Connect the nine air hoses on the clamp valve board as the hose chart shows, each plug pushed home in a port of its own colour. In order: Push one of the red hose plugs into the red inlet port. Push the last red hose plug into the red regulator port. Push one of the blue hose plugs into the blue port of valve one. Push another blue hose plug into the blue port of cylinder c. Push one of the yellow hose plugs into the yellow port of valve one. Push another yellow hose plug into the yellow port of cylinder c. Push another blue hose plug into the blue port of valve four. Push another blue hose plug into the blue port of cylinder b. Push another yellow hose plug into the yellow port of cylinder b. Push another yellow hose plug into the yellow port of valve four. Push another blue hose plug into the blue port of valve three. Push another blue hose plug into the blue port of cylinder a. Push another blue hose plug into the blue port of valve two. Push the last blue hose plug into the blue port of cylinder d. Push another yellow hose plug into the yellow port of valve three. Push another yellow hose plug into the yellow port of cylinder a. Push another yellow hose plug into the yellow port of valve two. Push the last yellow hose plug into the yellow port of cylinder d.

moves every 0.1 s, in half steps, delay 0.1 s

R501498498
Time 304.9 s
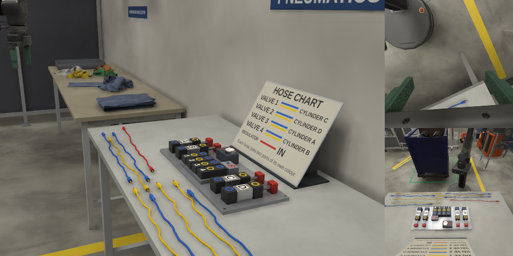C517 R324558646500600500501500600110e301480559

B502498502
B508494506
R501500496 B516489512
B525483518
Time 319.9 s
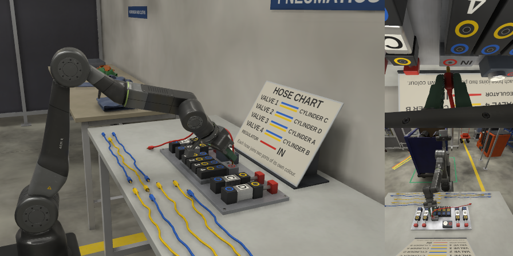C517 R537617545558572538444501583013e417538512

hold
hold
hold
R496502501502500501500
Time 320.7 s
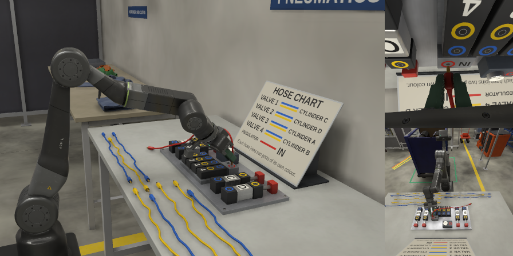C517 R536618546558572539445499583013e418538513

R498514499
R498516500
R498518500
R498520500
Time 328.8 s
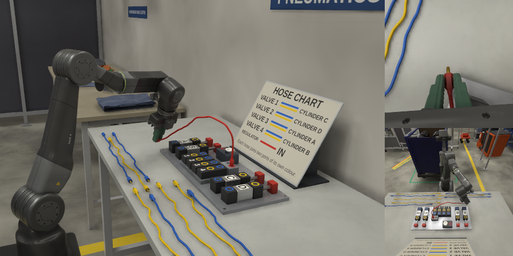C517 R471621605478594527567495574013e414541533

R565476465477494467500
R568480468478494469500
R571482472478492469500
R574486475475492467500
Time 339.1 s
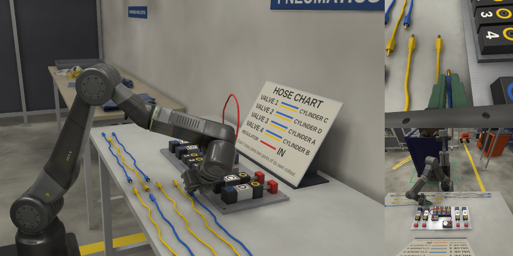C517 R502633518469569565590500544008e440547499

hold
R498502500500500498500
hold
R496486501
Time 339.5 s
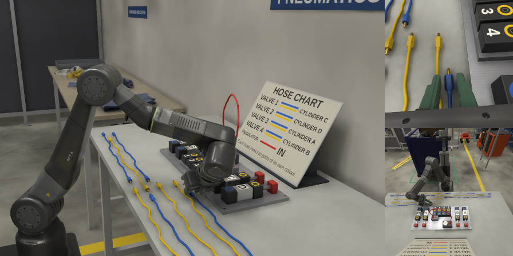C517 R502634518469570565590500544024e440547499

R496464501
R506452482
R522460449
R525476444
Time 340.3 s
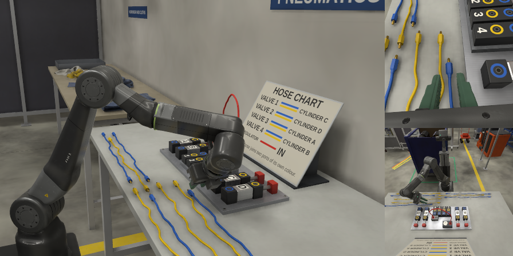C517 R506625509469570564590500544024e441548496

hold
R487510524498500499500
R477524547494502500500
R477530547
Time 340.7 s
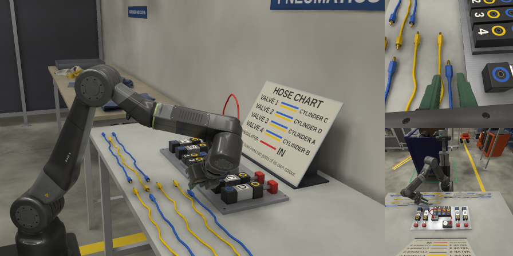C517 R504628514469571563590500543024e439547498

R485532529500500498500
R491528515
R495520505
R498510500
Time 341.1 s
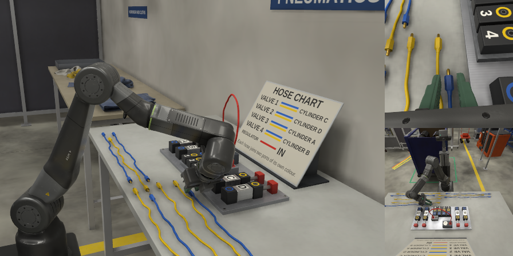C517 R502634518470572563590500543024e439547500

hold
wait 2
R498498500500500500476
hold
hold
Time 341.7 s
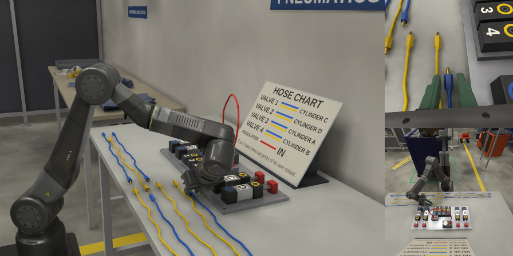C517 R502634518470572563590500543018e440547500

hold
hold
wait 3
R498482507497496495500
R497468513495490487500
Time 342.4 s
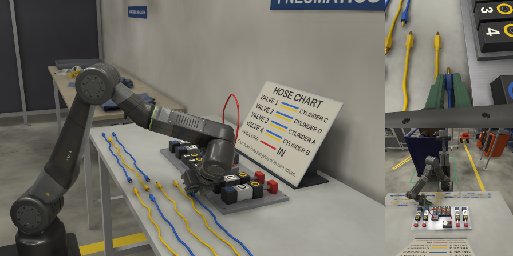C517 R503633519470572562590499544013e439546500

R497464519492484477500
R498468525489480474500
R497472530488478470500
R498476532488478470500
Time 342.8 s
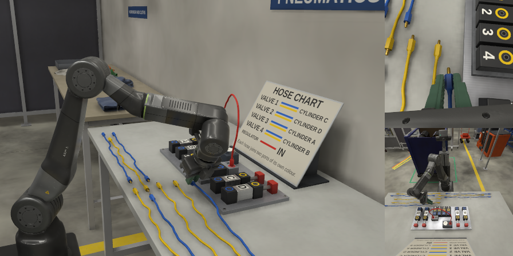C517 R502626524477582553581486557013e430542505

R498478533490478469500
R499480535490478469500
R499480535488478470500
R501482535488478470500
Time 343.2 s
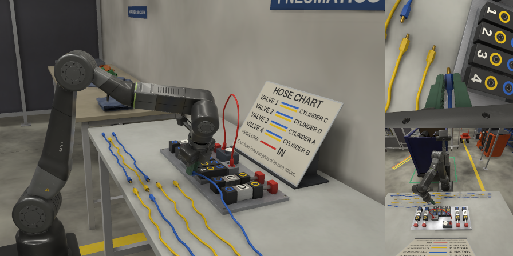C517 R502622531488590542565475571013e421539508

R501484535488478470500
R501484537488478470500
R501484537490478469500
R501486537490478469500
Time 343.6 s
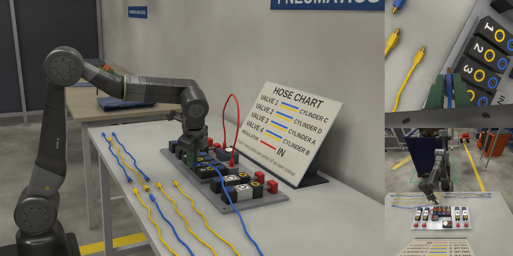C517 R503619540503594534545469583013e412537510

R501488537488478470500
R501488537488478470500
R501488537490478469500
R503490536490478469500
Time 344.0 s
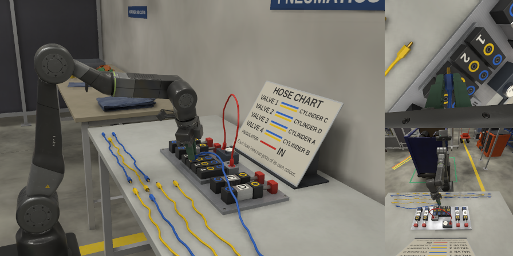C517 R504616548519594528523468592013e405535511

R503492538488478470500
R503490538490478469500
R503492538490478469500
R505494538490478469500
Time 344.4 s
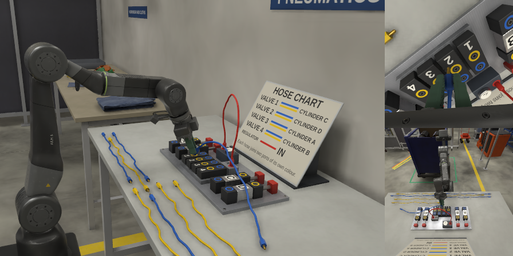C517 R505615556536590525500473596013e401535511

R507494537488478470500
R507496537488478470500
R507498537490478469500
R509500537490478469500
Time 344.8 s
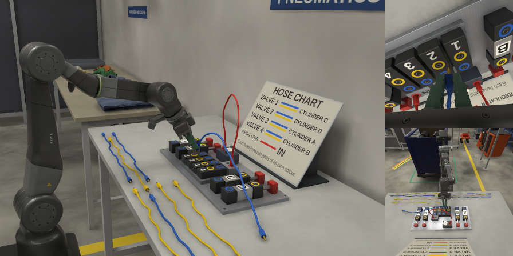C517 R506614565552582525479484596013e399535511

R513502534490478469500
R517506533490478469500
R518512529492482475500
R518514524494488483500
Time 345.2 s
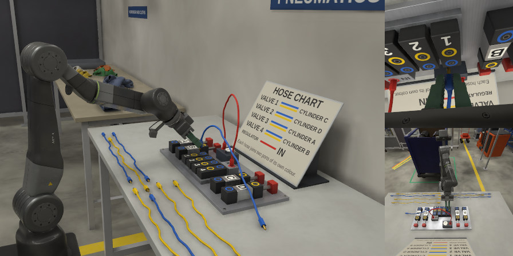C517 R510615572564572528462498592013e401535514

R514510513
R505502503500498498500
hold
hold
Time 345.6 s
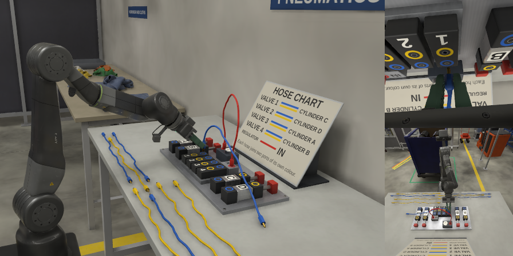C517 R512617574565570529459500591013e402535516

hold
hold
hold
R500500498
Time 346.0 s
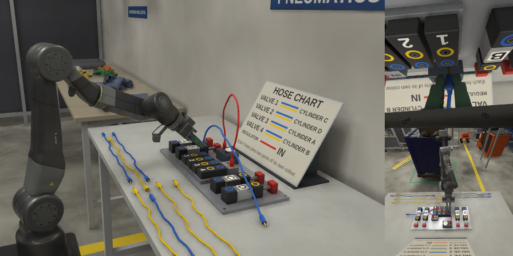C517 R512617574565570529459500591013e402535515

hold
hold
R500498498
hold
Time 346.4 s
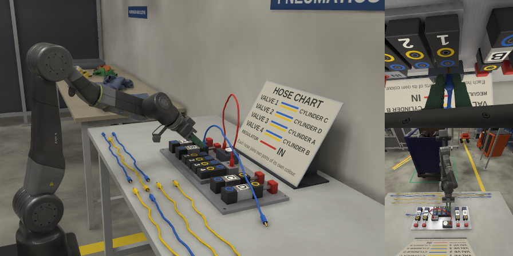C517 R512617574565570529459500591013e402535515

hold
R500504498500500498500
R498510499497500497500
R498514499
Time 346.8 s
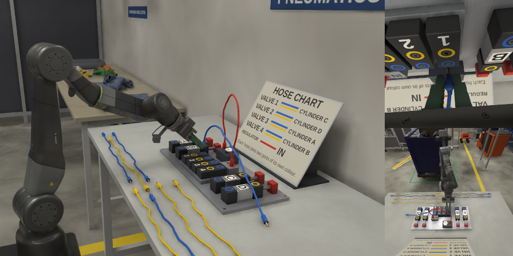C517 R512618574566570528459502591013e403535516

R500516498
R500518498
R500520498
R500522498
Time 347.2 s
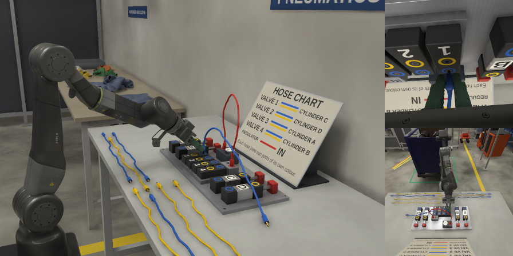C517 R512621574567569528459502591013e404536517

R500524498
hold
R500516498
hold
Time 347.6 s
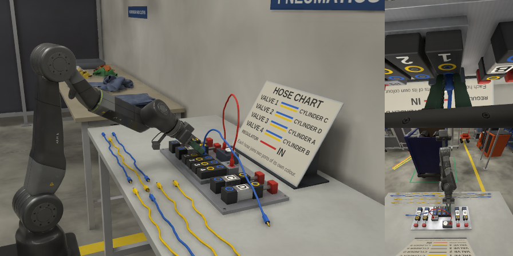C517 R512622574568568529459502591013e405536517

hold
R500506500
R500498500
hold
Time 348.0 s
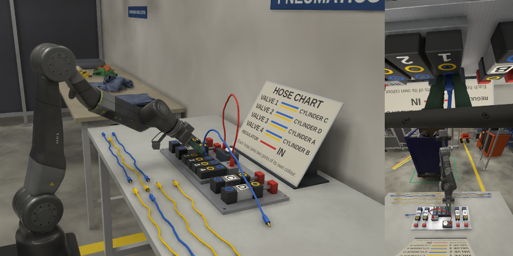C517 R511622574567569528459502591013e404536517

hold
hold
hold
hold
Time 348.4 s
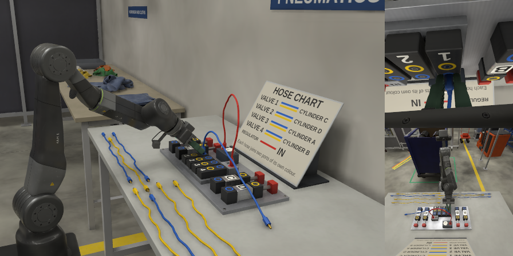C517 R511622574566570528459502591013e404536517

R500498500500500500514
R500498500500500500511
hold
R500498498
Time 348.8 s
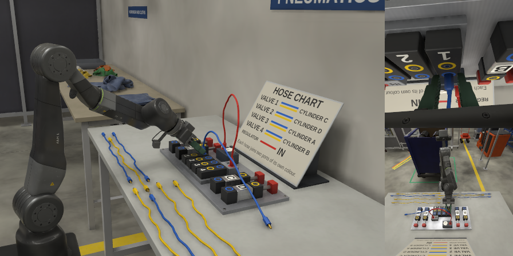C517 R512622574566570528459502591027e405536517

R495494495498498500500
R481484488492494502500
R468474481487490505500
R463468466480484511500
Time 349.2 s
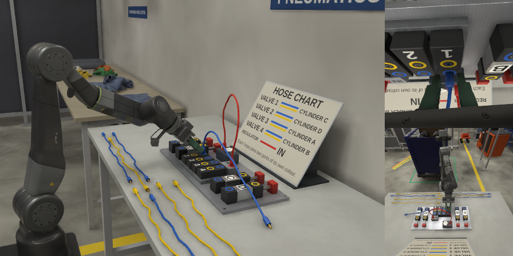C517 R508619571564572527456506589024e401535514

R465470453473480515500
R479478441471478516500
R494488434471476516500
R507494430471478516500
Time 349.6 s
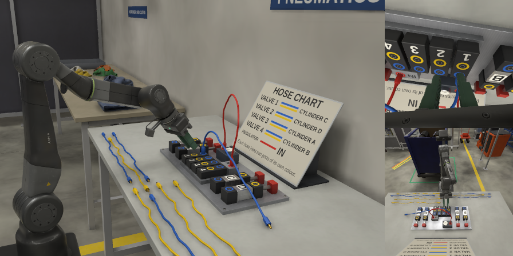C517 R503614559551583520440518578024e396534509

R515498430470478514500
R519500429470478514500
R522500431471480516500
R524502432469480516500
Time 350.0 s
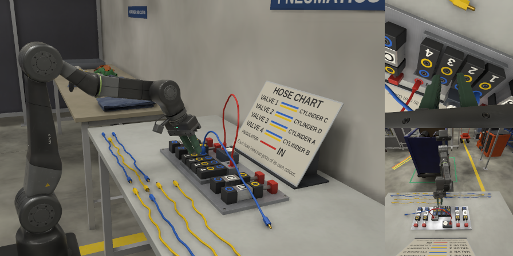C517 R507614544539591509426526562024e400535510

R524502432469478514500
R527500433470478514500
R527500433470478514500
R529500435470478514500
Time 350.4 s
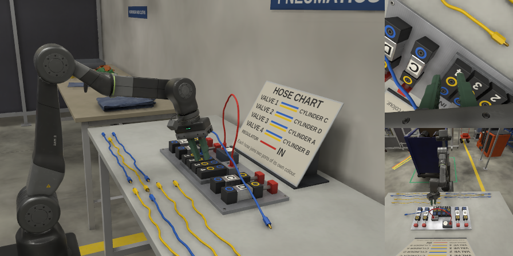C517 R513614530529596494414529541024e409536513

R529498435470478514500
R529498435470480514500
R529498437470480514500
R531498436470478514500
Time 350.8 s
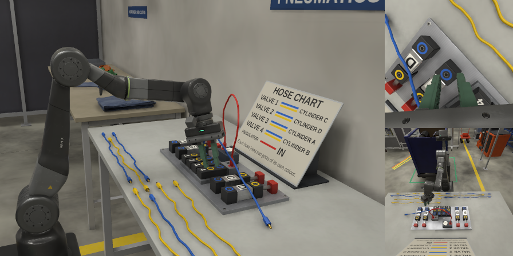C517 R520614516521595477405526520024e419539514

R531496436470478514500
R529496437470478514500
R530498439472478513500
R532498438472478511500
